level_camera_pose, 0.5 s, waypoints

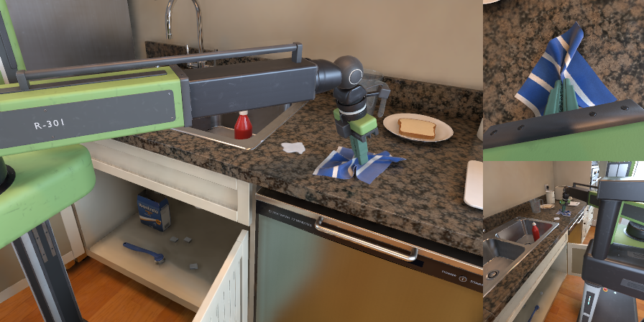R 315 491 846, 32 94 13, 38 0 -93, 3. Camera 1417, 0 51 86, 100 0 0
R579623462532594513538500407003

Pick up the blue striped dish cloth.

R532623477529594518553500415001
